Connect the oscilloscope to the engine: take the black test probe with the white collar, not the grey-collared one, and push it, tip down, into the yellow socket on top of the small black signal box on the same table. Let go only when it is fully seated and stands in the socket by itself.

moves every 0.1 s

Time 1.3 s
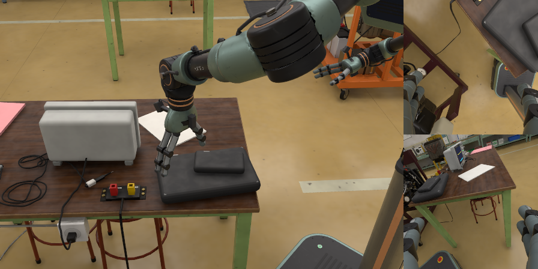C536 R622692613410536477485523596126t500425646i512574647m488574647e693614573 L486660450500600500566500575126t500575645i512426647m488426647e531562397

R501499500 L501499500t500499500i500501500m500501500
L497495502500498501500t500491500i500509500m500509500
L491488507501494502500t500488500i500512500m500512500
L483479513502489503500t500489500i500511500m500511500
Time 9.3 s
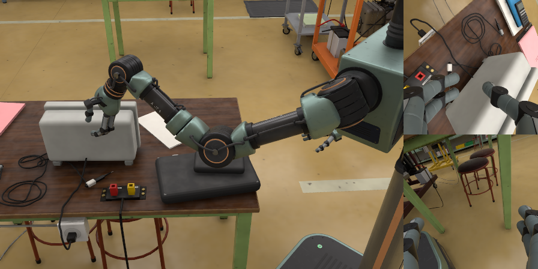C536 R622775613410536477485523596126t500425646i512574647m488574647e691696574 L417672500447584514442453567031t500525646i512476646m488476646e510662461

R501520500e499521501 L501520499e500521501
R501520499e499521500 L501519499e500520501
R500520499e499521500 L501520500e500521501
R500520500e500521500 L501520500e500521501
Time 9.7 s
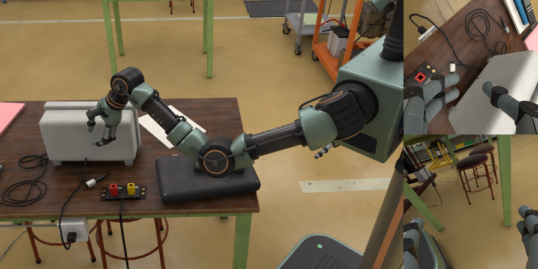C536 R622784613410536477485523596126t500425646i512574647m488574647e691705574 L417681500447584514442453567031t500525646i512476646m488476646e510671461

R500518500e502521500 L501518499e499520502
R501515500e506519499 L501514499e499518502
R501511499e505515499 L501510499e499514502
R501508500e502511500 L501508499e499510502
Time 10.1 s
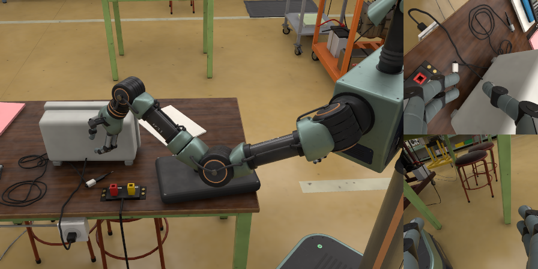C536 R622791613410536477485524596126t500425646i512574647m488574647e693713573 L417688500447584514442453567031t500525646i512476646m488476646e510679462

R500504500e499506500 L500504500
L500502500
hold
hold
hold
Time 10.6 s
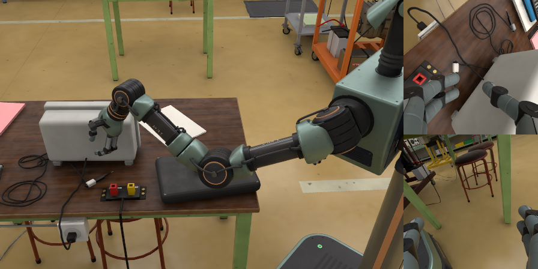C536 R622792613410536477485523596126t500425646i512574647m488574647e693714573 L417689500447584514442453567031t500525646i512476646m488476646e510680462

R501501499 L501500499
R501505499e499506500 L501505499e500506500
R500513500e499514500 L501512499e500514500
R500520500e498521501 L501521499e500521500
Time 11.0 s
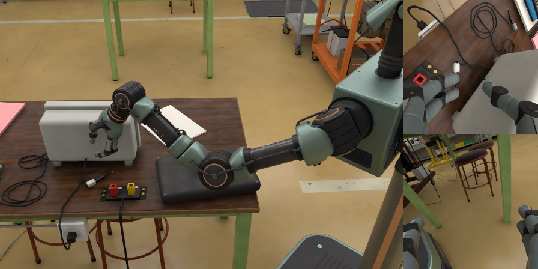C536 R622795613410536477485523596126t500425646i512574647m488574647e693717573 L417692500447584514442453567031t500525646i512476646m488476646e510683462

R500526500e494524502 L501526500e501524500
R501526500e494524502 L501525500e501524500
R500523500e497523501 L501522499e500522500
R500521499e499522500 L501521499e500522500
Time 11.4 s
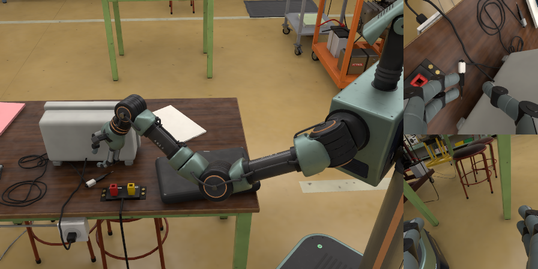C536 R622805613410536477485523596126t500425646i512574647m488574647e691727574 L417703500447584514442453567031t500525646i512476646m488476646e510693461

R501520499e500521500 L501519499e500521501
R501517499e504520499 L501516500e499519502
R500509500e507514498 L500509500e498513503
hold
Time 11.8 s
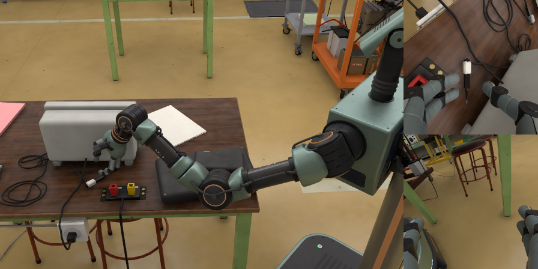C536 R622812613410536477485524596126t500425646i512574647m488574647e693735573 L417710500447584514442453567031t500525646i512476646m488476646e510701462

R501499500
L501499499
hold
Lt500499500
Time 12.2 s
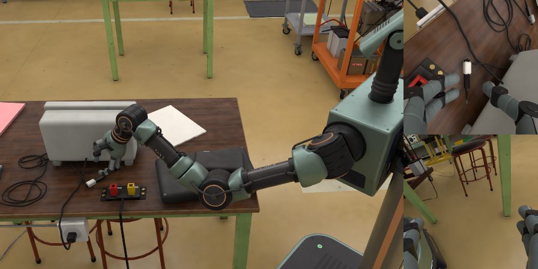C536 R622812613410536477485523596126t500425646i512574647m488574647e693735573 L417710500447584514442453567031t500525646i512476646m488476646e510701462

L496503500499499499500t500497499i500502500m500502500
L489508501498499497500t500488496i500508498m500508498
L484513502496499495500t500496499i500502500m500502500
L482516503495498494500t500489497i500508498m500508498
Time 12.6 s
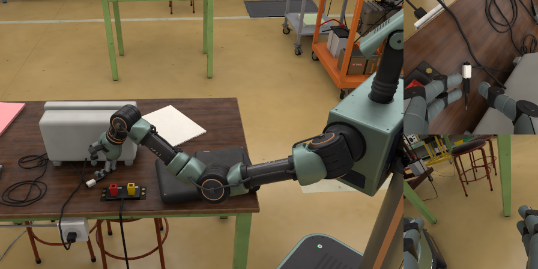C536 R622812613410536477485523596126t500425646i512574647m488574647e693735573 L413713501451586510440457567019t500517643i512481645m488481645e508697467

L481516503495498494500t500504502i500499501m500499501
L485517502496499495500
L490519501497499496500
L495518500498499497500
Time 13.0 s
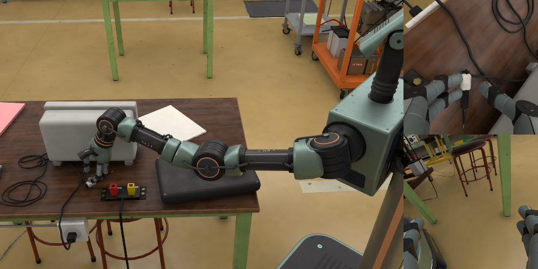C536 R622812613410536477485523596126t500425646i512574647m488574647e693735573 L407722502458591504435467568023t500520645i512481646m488481646e506683476

L499513500
L500507500499500500500
L501503499
hold
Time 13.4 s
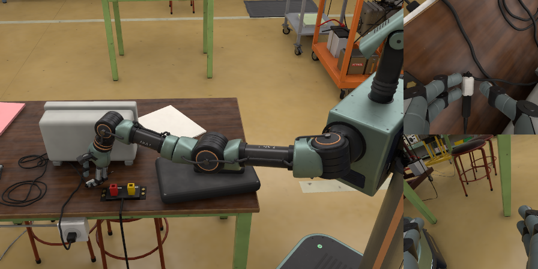C536 R622812613410536477485523596126t500425646i512574647m488574647e693735573 L406726502460591503434469569024t500521645i512480646m488480646e505680477

hold
hold
L501500499
L501502499
L501503500
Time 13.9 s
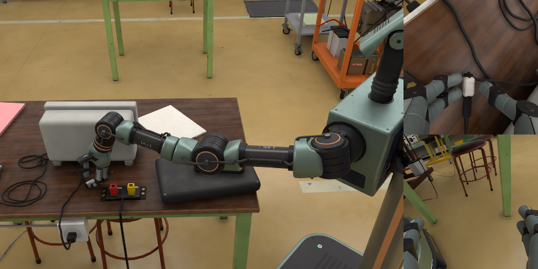C536 R622812613410536477485523596126t500425646i512574647m488574647e693735573 L406726502459591503434469569024t500521645i512480646m488480646e506680477

L501503500
L501503500
L501503499
L501504499
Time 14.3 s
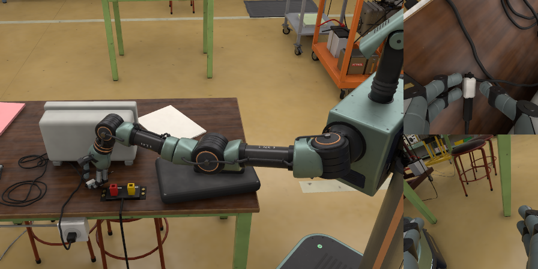C536 R622812613410536477485523596126t500425646i512574647m488574647e693735573 L406728502459591503434469569024t500521645i512480646m488480646e506680477

L501503499
L501499499
Lm500498501
hold
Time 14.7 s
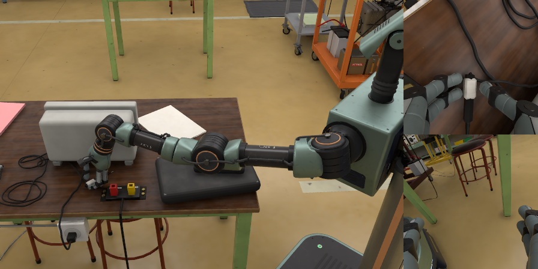C536 R622812613410536477485523596126t500425646i512574647m488574647e693735573 L406728502459591503434469569023t500521645i512480646m488481646e505680477

hold
Lm500498501
hold
Lt500497500i500503500m500502500
L502500499t500496500i500504500m500504500
L502501499t500496500i500505500m500505500
L501502499t500496500i500505500m500505500
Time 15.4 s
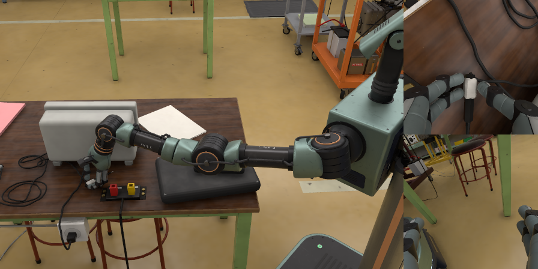C536 R622812613410536477485523596126t500425646i512574647m488574647e693735573 L406729502459591503434469569017t500518645i512484646m488484646e506681477

L501502500t500496500i500505500m500504500
Lt500501500i500505500m500499500
Lt500501500i500505500
Lt500495498i500501499m500502499
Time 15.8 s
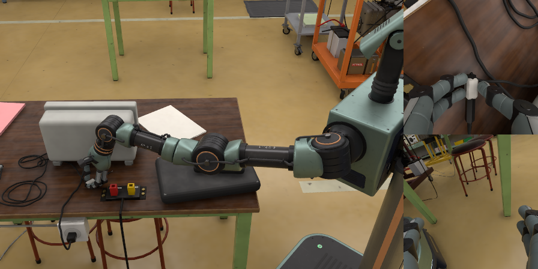C536 R622812613410536477485523596126t500425646i512574647m488574647e693735573 L406729502459591503434469569014t500518646i512488647m488486646e506680477

Lt500491498i500501499m500504500
hold
Lt500493498i500502499
Lt500495498i500503499m500504499
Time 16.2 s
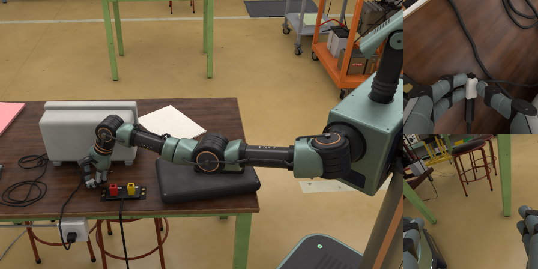C536 R622812613410536477485523596126t500425646i512574647m488574647e693735573 L406729502459591503434468569011t500515645i512488646m488486647e506680477

hold
Lt500495498i500504499
L504501501
L507500504
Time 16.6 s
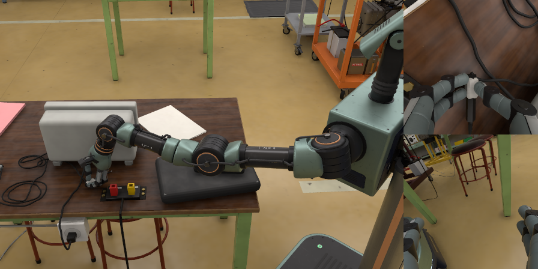C536 R622812613410536477485523596126t500425646i512574647m488574647e693735573 L406729502459591503434468569007t500513644i512489646m488487646e506681477

L513499510
L520500515m500503499
L525500516t500497499m500503499
L527500513t500496499i500503499
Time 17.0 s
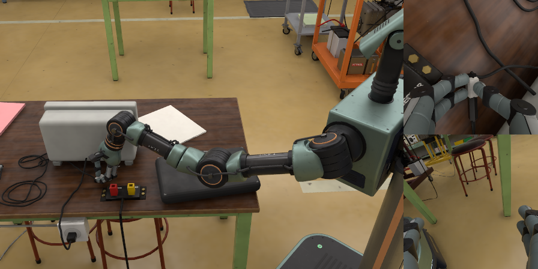C536 R622812613410536477485523596126t500425646i512574647m488574647e693735573 L414728508459591503434468569005t500512644i512490646m488489646e509693477

L529500509t500495499i500504499m500503499
L530500504t500494498i500505498m500503499
L531501501t500493497i500505498m500504498
L530501500t500493497m500504498
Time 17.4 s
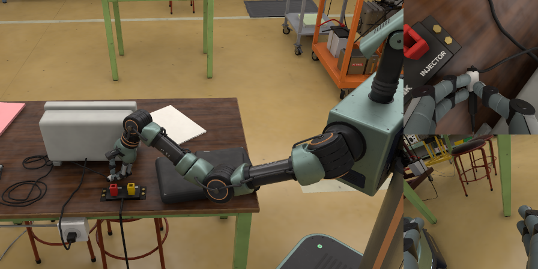C536 R622812613410536477485523596126t500425646i512574647m488574647e693735573 L426728510458591503435468569003t500512645i512493645m488491645e514705473

L528501500t500492496i500504498m500505498
L524501499
L518501499
L514501499i500503499
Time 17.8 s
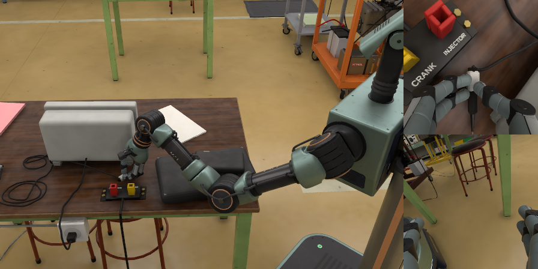C536 R622812613410536477485523596126t500425646i512574647m488574647e693735573 L435728510458591503435468569003t500512645i512493644m488491645e517712470

L508501499
L504501499
hold
hold
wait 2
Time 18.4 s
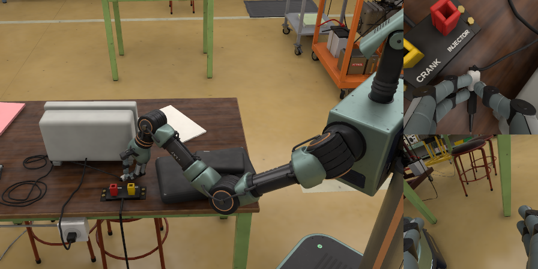C536 R622812613410536477485523596126t500425646i512574647m488574647e693735573 L436728510459591503435468569003t500513645i512494644m488492645e518713469

hold
L501500499t500493497i500501500m500501499
L501499499t500500499i500493501m500495501
L500499499500500497500t500508501i500486502m500488502
L499499499500500495500t500510501i500485502m500487502
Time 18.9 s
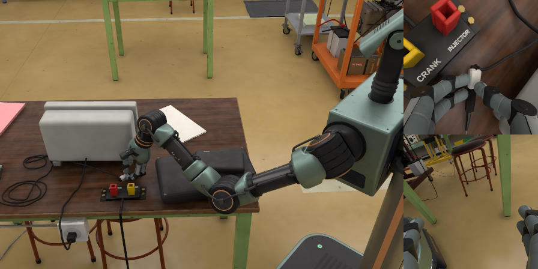C536 R622812613410536477485523596126t500425646i512574647m488574647e693735573 L436728510460592503434469569010t500515645i512488645m488487645e518712470

L497498498500501491500t500510501
L495499498501502487500t500505500
L494499498501503485500t500502500
L494500499501503484500
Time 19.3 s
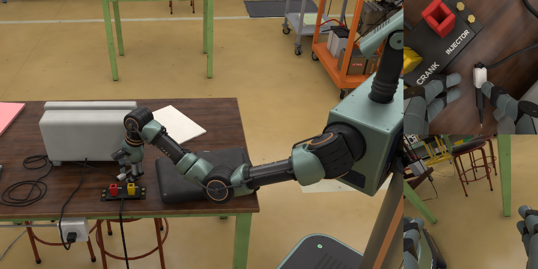C536 R622812613410536477485523596126t500425646i512574647m488574647e693735573 L435728510477597504432481570028t500523645i512478646m488478647e513703473

L494502499501502484500
L495504499501502486500
L496506499501502488500t500501501
L497508498500501492500
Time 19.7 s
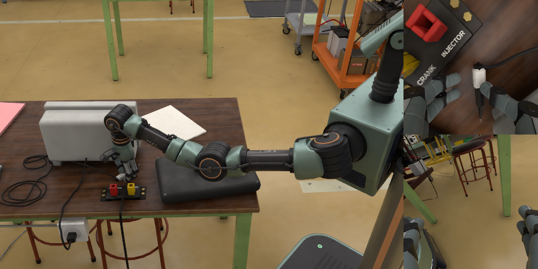C536 R623812613410536477485523596126t500425646i512574647m488574647e693735573 L433728510497600507431493572026t500521644i512478646m488478647e507685479

L499509498499501495500t500503502
L500501499500500500500t500504502
L500501499t500505503
Lt500505502
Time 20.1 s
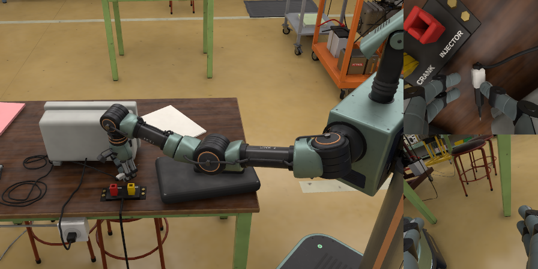C536 R622812613410536477485523596126t500425646i512574647m488574647e693735573 L432728510500600508432494573026t500522645i512478646m488478647e507682479

hold
hold
hold
hold
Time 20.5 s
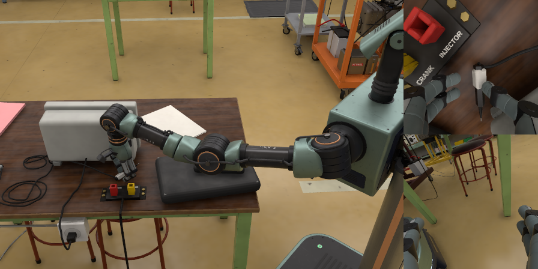C536 R622812613410536477485523596126t500425646i512574647m488574647e693735573 L432727510499600508432494573029t500524646i512478646m488478647e507682479

hold
L500499498t500505501i500497500m500497500
L499497498500499501500t500506501i500496500m500496500
L496498498t500506500
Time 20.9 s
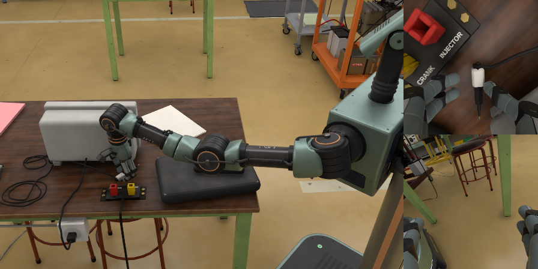C536 R622812613410536477485523596126t500425646i512574647m488574647e693735573 L432727510499600508431494572035t500528647i512476647m488476647e507682479

L494499499500498502500t500501499
L494501499500498502500t500498499
L496505499
L497503499501499501500
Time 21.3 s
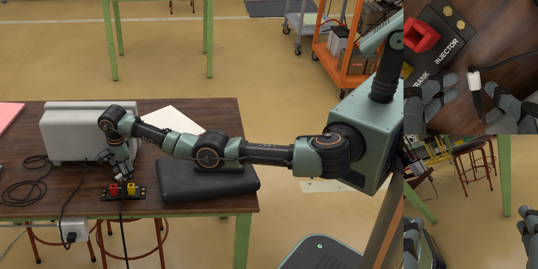C536 R622812613410536477485523596126t500425646i512574647m488574647e693735573 L429728510497600508430493571037t500528646i512474647m488474647e506678480

hold
hold
hold
L501500499
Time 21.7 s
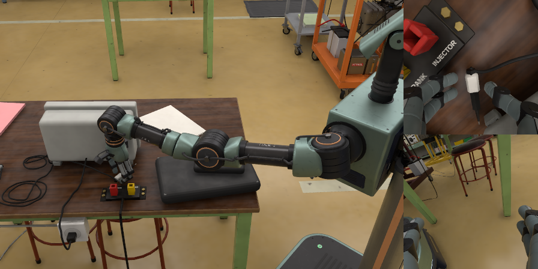C536 R622812613410536477485523596126t500425646i512574647m488574647e693735573 L429729510497600508430492570036t500528646i512474647m488474647e506678479

L500500498
L499499497499499501500
L499498496
L500500497500499501500
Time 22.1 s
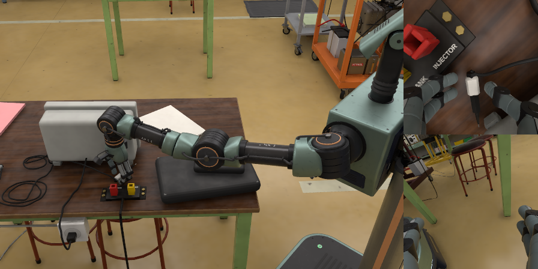C536 R622812613410536477485523596126t500425646i512574647m488574647e693735573 L428729509496600508429492570036t500528646i512474647m488474647e506678479

L500502498
L501504499
L501504500
L502504500
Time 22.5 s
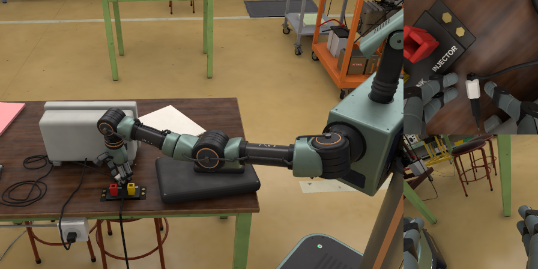C536 R622812613410536477485523596126t500425646i512574647m488574647e693735573 L428730508495600508429491569036t500528646i512474646m488474647e506679479

L501499499
hold
L501499500
hold
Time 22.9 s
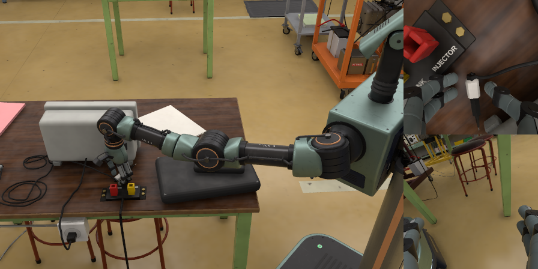C536 R622812613410536477485523596126t500425646i512574647m488574647e693735573 L428730509495600508429491569036t500528646i512475646m488474647e506679479

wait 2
Lt500494500i500504500m500505500
L501501499
Lt500494500i500504500m500505500
L501502499t500494500i500504500m500505500
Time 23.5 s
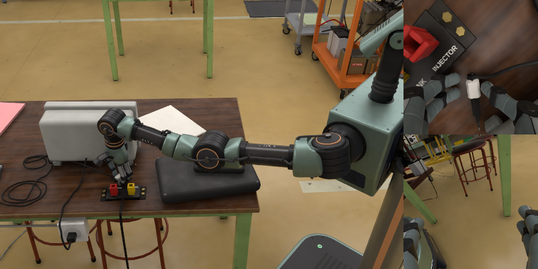C536 R622812613410536477485523596126t500425646i512574647m488574647e693735573 L428730508495600508429491569027t500522646i512478646m488478647e506679479

L501502500t500494500i500504501m500505500
Lt500494500m500505500
Lt500494500i500504501m500505500
Lt500500499i500505500m500505500
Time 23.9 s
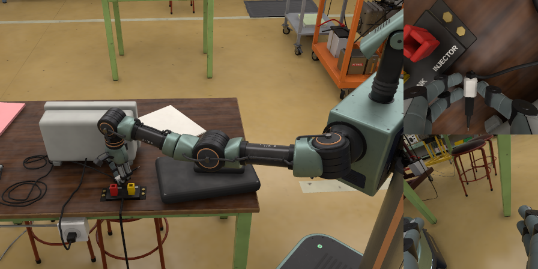C536 R622812613410536477485523596126t500425646i512574647m488574647e693735573 L428730508495600507429491569017t500516646i512481647m488483647e506679479

Li500505500m500501500
Li500505500
Li500505500
Lt500495499i500503499m500504499
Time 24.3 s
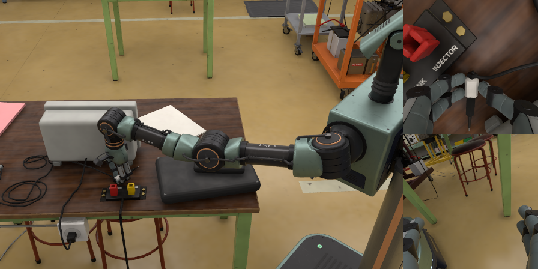C536 R622812613410536477485523596126t500425646i512574647m488574647e693735573 L428730509495600508429491569016t500518645i512485647m488484647e506679479

Lt500485494i500509496m500512495
Lt500477489i500515493m500518492
L501499499t500476488i500518492m500519491
L500491499499501502500m500519492
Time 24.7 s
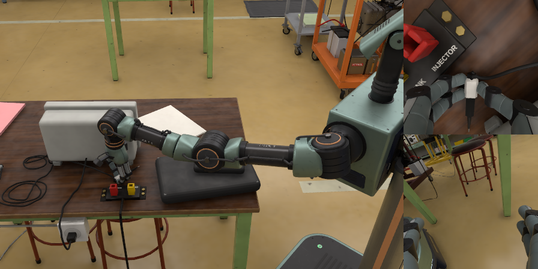C536 R622812613410536477485523596126t500425646i512574647m488574647e693735573 L428730509495600508429491569012t500515644i512486646m488486646e506679479

L500480499498503505500
L500473498496505510500
L500473497494507514500
L501475496494507516500
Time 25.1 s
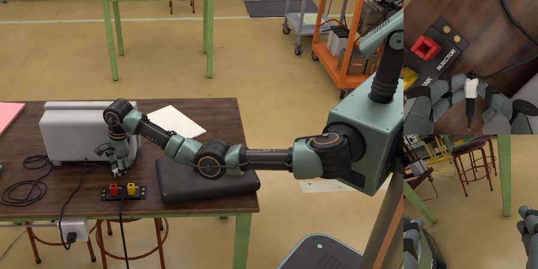C536 R622812613410536477485523596126t500425646i512574647m488574647e693735573 L427721508482598503435486575012t500515644i512486646m488486646e508688478

L503477495494506517500
L504479493495506518500
L506479493495506518500
L508480492494506518500
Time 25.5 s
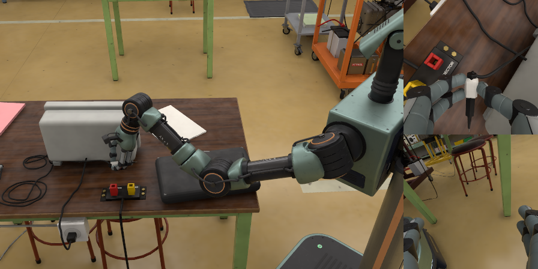C536 R622812613410536477485523596126t500425646i512574647m488574647e693735573 L428712505458591498447477582012t500515644i512486646m488486646e511701474

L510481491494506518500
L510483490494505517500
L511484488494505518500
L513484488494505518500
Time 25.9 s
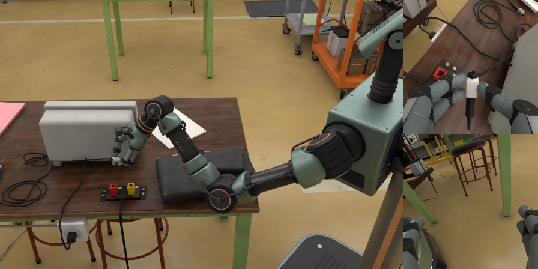C536 R622812613410536477485524596126t500425646i512574647m488574647e693735573 L431705502435576495461472588012t500516645i512487646m488487646e516712466

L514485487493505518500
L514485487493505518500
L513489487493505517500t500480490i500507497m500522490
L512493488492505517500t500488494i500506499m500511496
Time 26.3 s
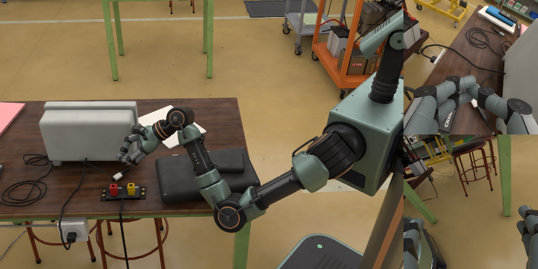C536 R623812613410536477485523596126t500425646i512574647m488574647e693735573 L436699497417556494475473593000t500503640i512498641m488498642e522720455

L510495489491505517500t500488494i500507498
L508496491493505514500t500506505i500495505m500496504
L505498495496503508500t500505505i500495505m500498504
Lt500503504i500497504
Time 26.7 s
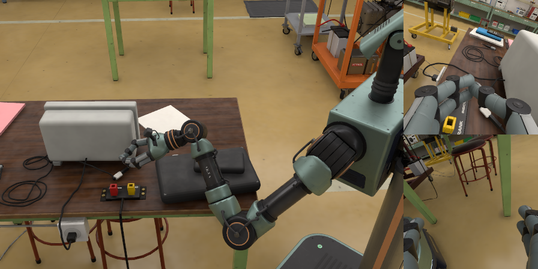C536 R622812613410536477485523596126t500425646i512574647m488574647e693735573 L439697493408539495486479597000t500507644i512495645m488496646e528724444

Lt500499502i500501502
L500499500t500499500i500499500m500499500
L499500501502499497500t500505500i500494500m500493500
L496501504505497493500t500514500i500485500m500485500
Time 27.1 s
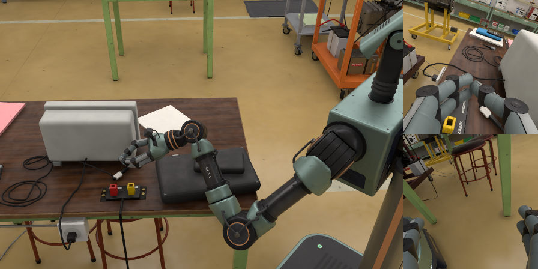C536 R622812613410536477485523596126t500425646i512574647m488574647e693735573 L439698493408540495485478597000t500508645i512493646m488494647e527724446

L493502507507495489500t500519500i500481500m500481500
L492504509508494486500t500515500m500484500
L492506510508494484500i500491500
L491508510508494484500m500496500
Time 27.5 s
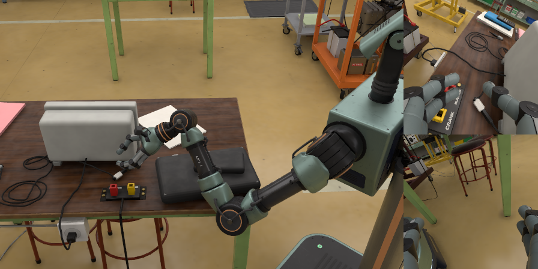C536 R622812613410536477485523596126t500425646i512574647m488574647e693735573 L436700497418557493473472592033t500526646i512475646m488475647e522720457

L491509509508494485500
L491510509507494485500
L491511509507494484500
L492512510506494484500
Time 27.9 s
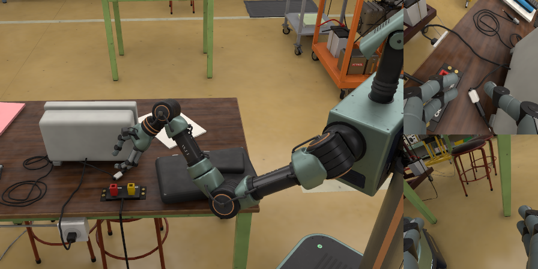C536 R622812613410536477485523596126t500425646i512574647m488574647e693735573 L432705502434575493458471586036t500527646i512474646m488474647e517713467

L492513510506494484500
L492514509506494484500
L492515508506494484500
L493516508506494484500
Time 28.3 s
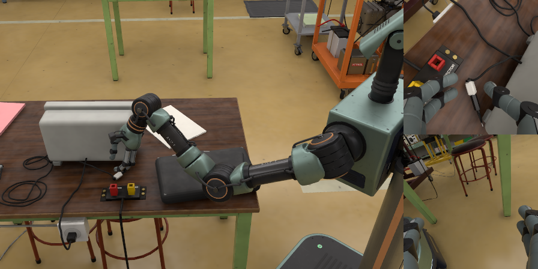C536 R622812613410536477485523596126t500425646i512574647m488574647e693735573 L429712506455589495444476579036t500527646i512474646m488474647e513703474

L495516507506493484500
L496516506506493485500
L496517506507493486500
L497518505507493486500
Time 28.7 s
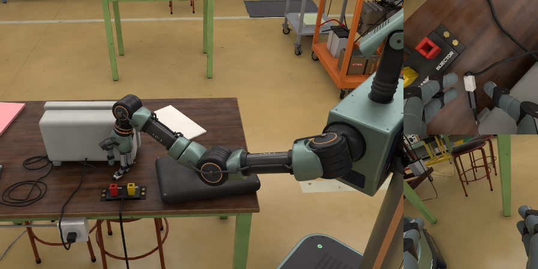C536 R622812613410536477485523596126t500425646i512574647m488574647e693735573 L427720509476597500432483571036t500527646i512474646m488474647e509691479

L499516503507494488500
L501513502506495491500
L501510501505496494500
L501506500503497496500
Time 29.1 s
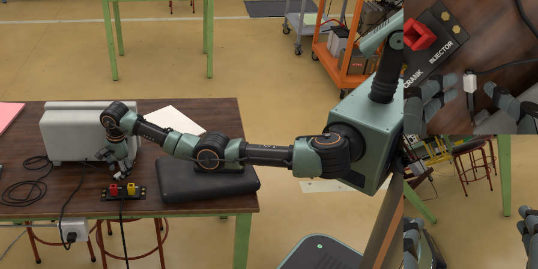C536 R622812613410536477485523596126t500425646i512574647m488574647e693735573 L427726511491599507424488564036t500527646i512474646m488474647e506680480

L501503499502498498500
hold
hold
hold
